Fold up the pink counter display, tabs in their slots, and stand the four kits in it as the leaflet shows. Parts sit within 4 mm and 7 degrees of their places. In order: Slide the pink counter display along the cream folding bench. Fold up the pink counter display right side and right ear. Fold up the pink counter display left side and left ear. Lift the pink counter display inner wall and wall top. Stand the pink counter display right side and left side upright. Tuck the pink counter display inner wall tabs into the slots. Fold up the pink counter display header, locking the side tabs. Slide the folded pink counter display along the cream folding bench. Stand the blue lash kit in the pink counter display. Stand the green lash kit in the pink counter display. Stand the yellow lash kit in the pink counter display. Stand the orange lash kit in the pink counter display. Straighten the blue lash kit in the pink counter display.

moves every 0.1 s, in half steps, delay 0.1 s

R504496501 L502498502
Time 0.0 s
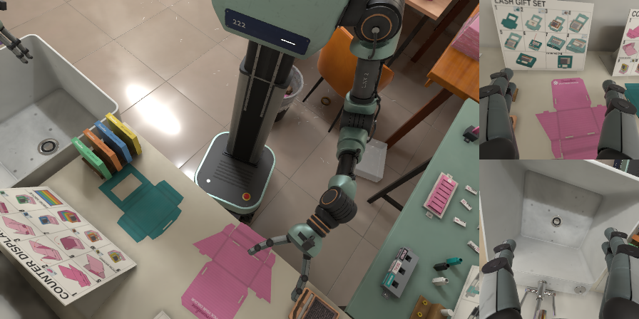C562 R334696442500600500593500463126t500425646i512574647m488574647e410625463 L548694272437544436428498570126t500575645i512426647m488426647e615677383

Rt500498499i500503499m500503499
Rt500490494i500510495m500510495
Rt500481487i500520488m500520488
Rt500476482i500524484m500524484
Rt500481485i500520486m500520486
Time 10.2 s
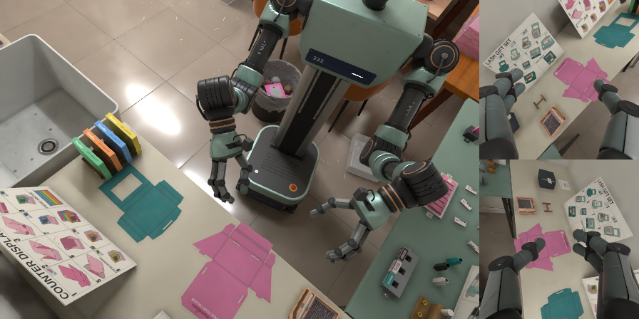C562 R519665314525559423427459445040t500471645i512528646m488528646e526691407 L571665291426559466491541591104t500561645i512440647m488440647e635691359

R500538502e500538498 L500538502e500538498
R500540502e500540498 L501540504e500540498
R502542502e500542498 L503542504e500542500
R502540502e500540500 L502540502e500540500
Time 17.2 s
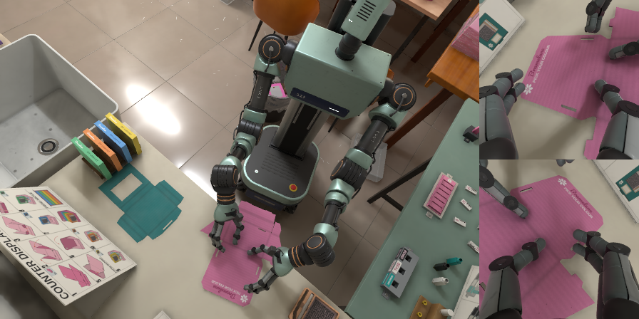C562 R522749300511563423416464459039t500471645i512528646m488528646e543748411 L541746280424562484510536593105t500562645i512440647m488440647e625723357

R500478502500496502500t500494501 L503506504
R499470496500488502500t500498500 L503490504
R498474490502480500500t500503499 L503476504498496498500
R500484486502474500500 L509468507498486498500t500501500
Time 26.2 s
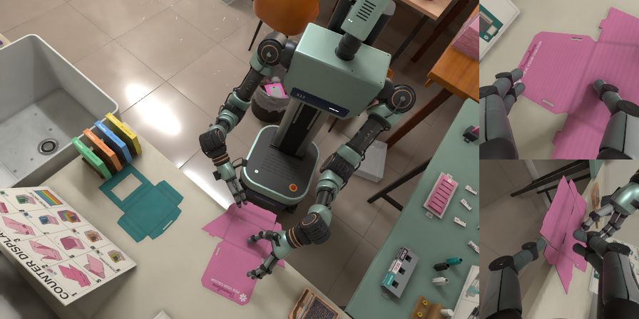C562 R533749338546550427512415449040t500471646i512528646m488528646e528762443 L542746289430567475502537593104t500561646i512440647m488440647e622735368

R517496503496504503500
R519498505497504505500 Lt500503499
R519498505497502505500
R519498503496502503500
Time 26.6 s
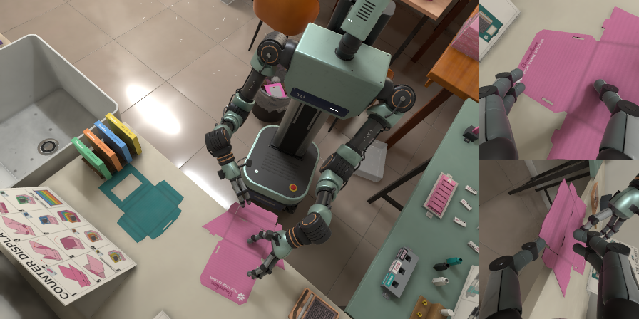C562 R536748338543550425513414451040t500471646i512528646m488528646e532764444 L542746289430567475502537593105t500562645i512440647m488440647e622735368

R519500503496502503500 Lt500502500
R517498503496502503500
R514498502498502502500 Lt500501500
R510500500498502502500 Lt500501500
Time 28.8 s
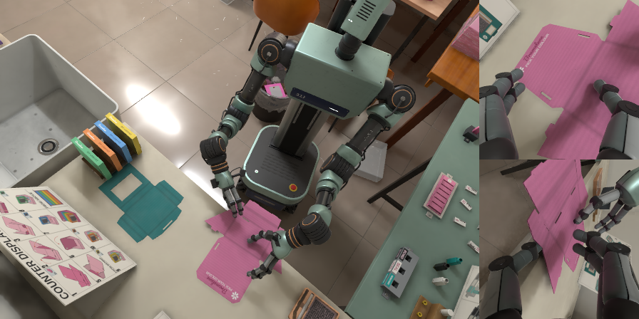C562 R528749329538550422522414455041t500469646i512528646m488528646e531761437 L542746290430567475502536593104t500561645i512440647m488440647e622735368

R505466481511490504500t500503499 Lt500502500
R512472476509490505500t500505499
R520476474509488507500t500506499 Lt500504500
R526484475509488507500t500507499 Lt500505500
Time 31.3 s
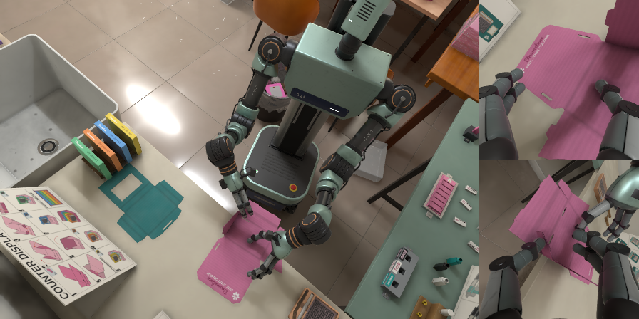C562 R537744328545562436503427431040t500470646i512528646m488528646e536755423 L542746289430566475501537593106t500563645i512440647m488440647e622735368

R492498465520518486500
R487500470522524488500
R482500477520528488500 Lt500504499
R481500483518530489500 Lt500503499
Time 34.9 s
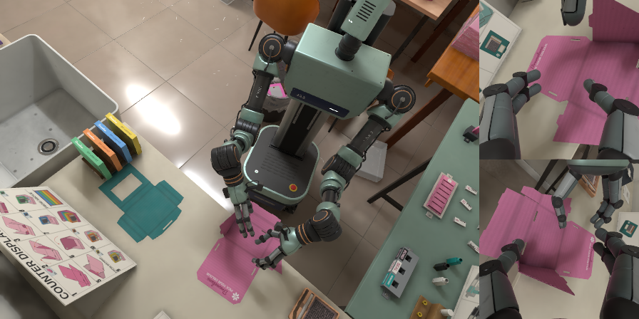C562 R537732313538570439481442421104t500438645i512560647m488560647e539741406 L547738292425563479518551584057t500543646i512468647m488468647e625737367

R490504455506506501500 L519492515478530500500t500488500i500504500m500504500
R491508461504506501500 L521494515478528500500t500499500i500501500m500501500
R490514467 L521492515478530502500t500494499i500507499m500507499
R491520471500502500500 L521494515478530502500t500497500i500501500m500501500
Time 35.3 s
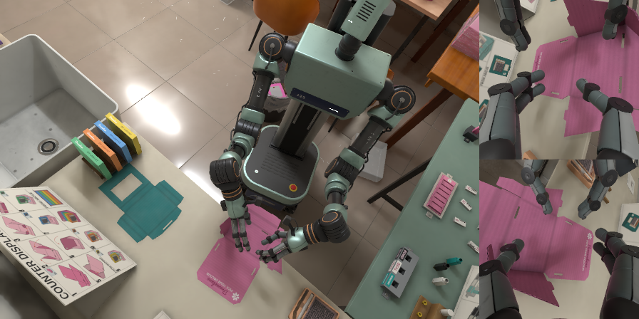C562 R535734304536572441479445419104t500438645i512560647m488560647e539736402 L551737295421560484534563570047t500535646i512471647m488471647e628739367

R491522473 L523494514478528502500t500495500
R492520475 L523496516478528502500t500499500i500499500m500499500
R494520479 L525496516478530500500t500492499i500505499m500505499
R496516487 L525498516478530500500t500498500i500499500m500499500
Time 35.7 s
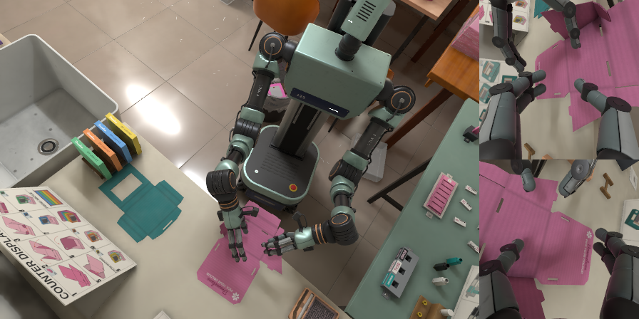C562 R533739298536572441478445419104t500438645i512560647m488560647e538732400 L555736298418557492546573550041t500531645i512473647m488473647e633742366

R499512492 L529498513476528502500
R499510494 L531500515476528504500
R499510494 L535504516474526504500
R499508496 L541510515475522508500
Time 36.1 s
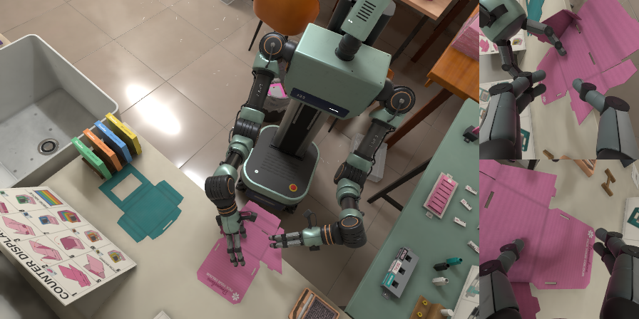C562 R533743296536572441478445420104t500438645i512560647m488560647e537731399 L563737302416554500553582521039t500529645i512472647m488472647e640745365

R500508498 L547514516473518511500
L543518515478514512500
L535518512483508509500
L519510505491504506500
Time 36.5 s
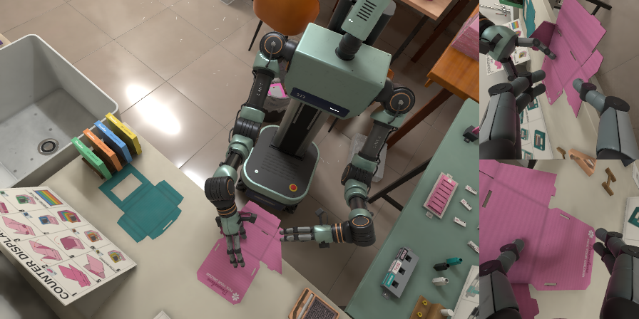C562 R533743295536572441478445419104t500438645i512560647m488560647e537730399 L572740305412548500548588501039t500529645i512472647m488472647e650752368

hold
hold
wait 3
L498500500
hold
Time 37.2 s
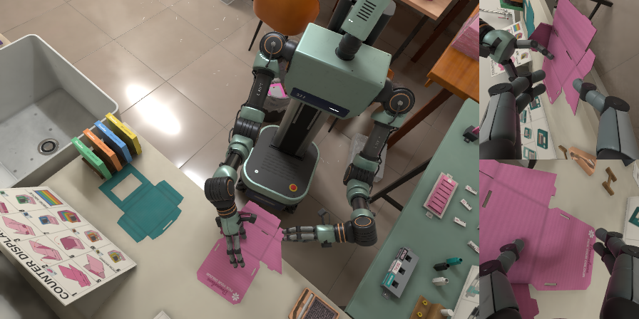C562 R532743295536572441478445419104t500438645i512560647m488560647e537730399 L573740305412547500547588500039t500529645i512472647m488472647e651752368

hold
L500500500
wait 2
L500520500
L500544498
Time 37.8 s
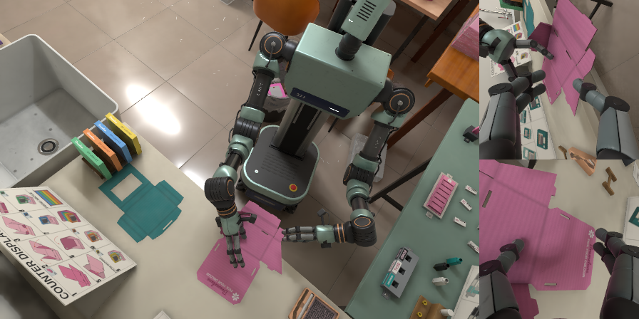C562 R532743295536573441478445419104t500438645i512560647m488560647e537730399 L572741305412547500547588500039t500529645i512472647m488472647e651752368

L497552496
Rt500499501 L493548495
L479532494
L466510490
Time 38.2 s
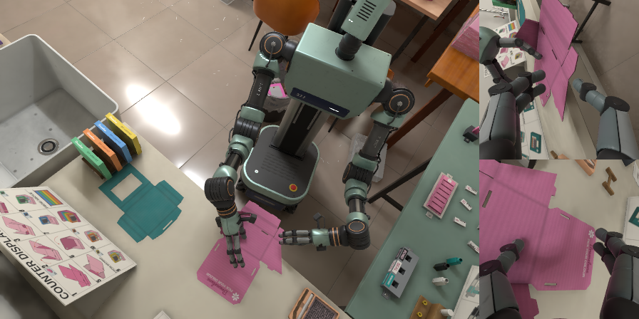C562 R532743295536573441478445419104t500438645i512560647m488560647e537730399 L572751304412547500547588500039t500529645i512472647m488472647e652754371

R500508500 L466492490500502498500
L474482492
R500508500 L485472496501504492500
L491466497500506486500
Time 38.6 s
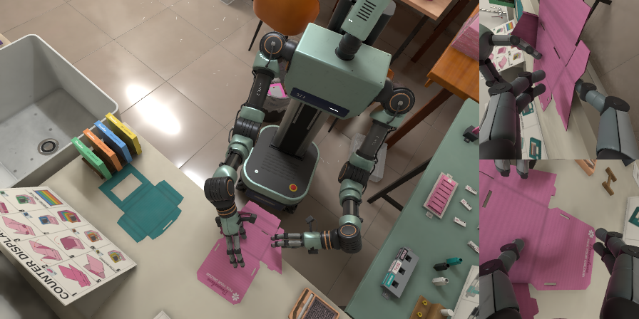C562 R532743295536573441478445419105t500438646i512560647m488560647e537730399 L565751302412548501548588499039t500529645i512472647m488472647e646751369

Rt500499499 L488464502498508486500
Rt500499499 L483464505498510488500
L475470510500512488500t500496499
L470478513500512488500t500495499
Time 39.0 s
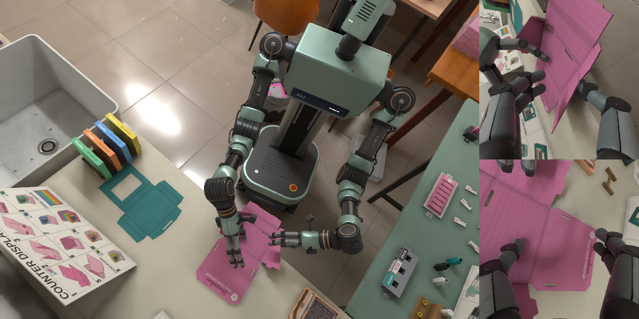C562 R532743295536573441478445419103t500439646i512560647m488560647e537730399 L562744302417556506556583496043t500533646i512472647m488472647e640744364

L466484516498512488500t500494499
Rt500497500 L465492518498512488500t500493499
L467502518498512488500
L470510515498510490500t500495499
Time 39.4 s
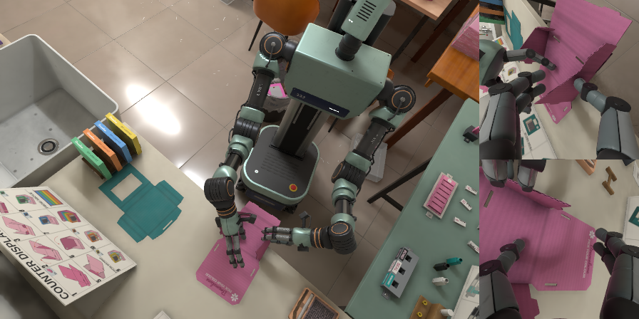C562 R532743295536573441478445419103t500439645i512560647m488560647e537730399 L554741305425564514563576488039t500529645i512472647m488472647e630736362

L482508511t500497500
Lt500499500
Lt500500501
Rt500497500 Lt500502501
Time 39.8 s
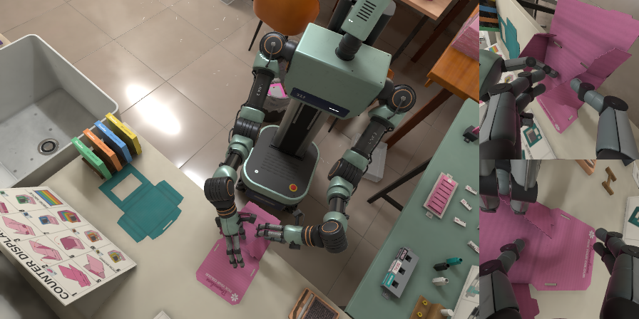C562 R532743295536572441478445419103t500439646i512560647m488560647e537730399 L552742307428567515566574486036t500525645i512472647m488472647e628734362

hold
Rt500496499 L500502502t500503501
L517500495505494503500t500504501
L538498487509488507500
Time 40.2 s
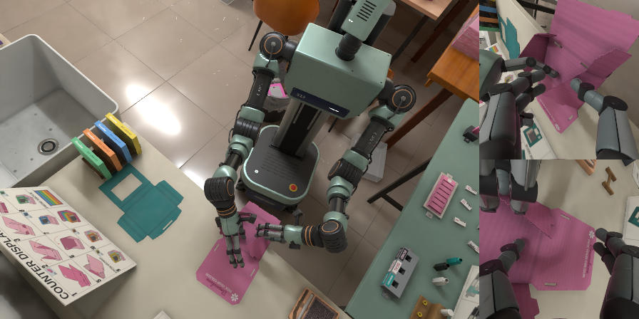C562 R532743295536572441478445419104t500439646i512560647m488560647e537730399 L552742307427567515565574486036t500526645i512472647m488472647e629735362

L549506491512484508500t500504501
L550512506512482508500
Rt500496500 L546512520514480508500t500502500
L535506528515480505500t500500499
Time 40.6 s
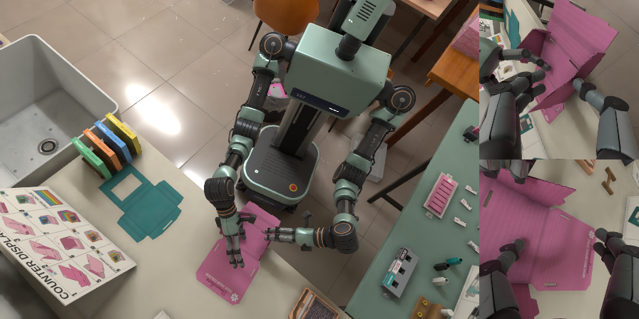C562 R532743295536572441478445419104t500439645i512560647m488560647e537730399 L561743306423562512563578499040t500530646i512472647m488472647e636742364

L513502530520486501500
Rt500495499 L490498526521490494500t500499500
L472496515523492492500t500499500
L463496507523494490500
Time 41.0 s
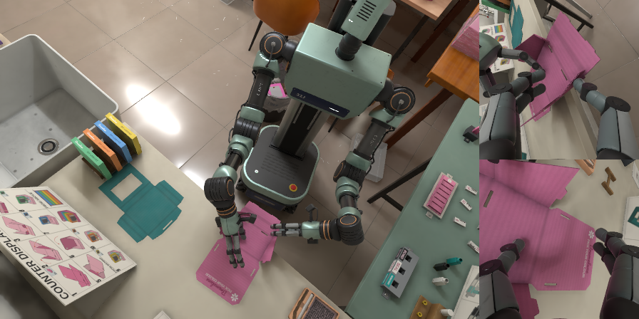C562 R532743295536572441478445419104t500439646i512560647m488560647e537730399 L564744311421560511561577517040t500530645i512472647m488472647e639747368

L463496496522492488500
L463498486522488488500
L470500479522482488500t500499500
L477500475520476486500
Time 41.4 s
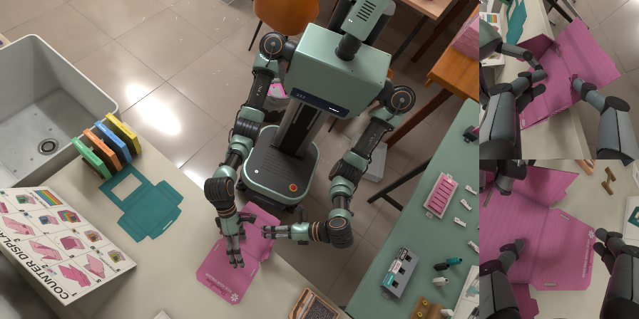C562 R532743295536572441478445419104t500439645i512560647m488560647e537730399 L555744310426565517566566537040t500530645i512472647m488472647e631738364

L487500474520472484500
L494500475518472487500
L496502478512476490500
L499502484509482492500
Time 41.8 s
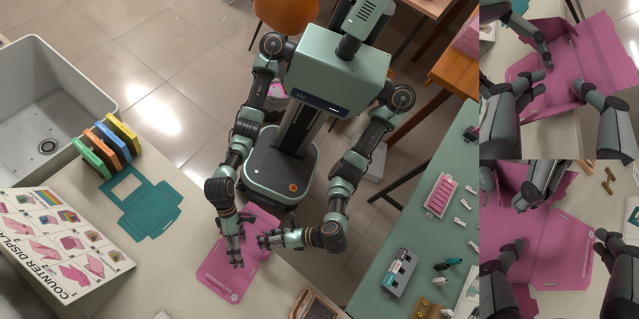C562 R532743295536572441478445420104t500439645i512560647m488560647e537730399 L553745304430570513562552558039t500529645i512472647m488472647e628733362

L501500492505490495500
hold
hold
hold
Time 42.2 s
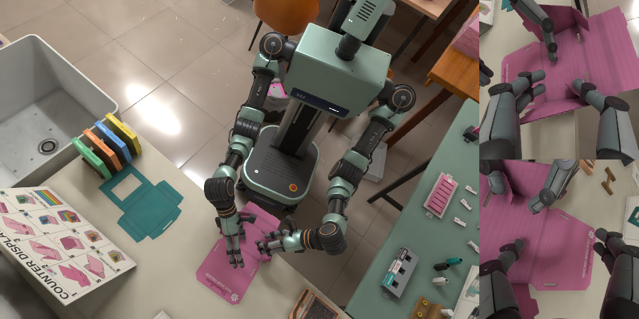C562 R532743295536572441478445420104t500439645i512560647m488560647e537730399 L553745302431572511560548564039t500529645i512472647m488472647e628733361

hold
L501498504
L502500510496506503500
Rt500495500 L505502517493512507500
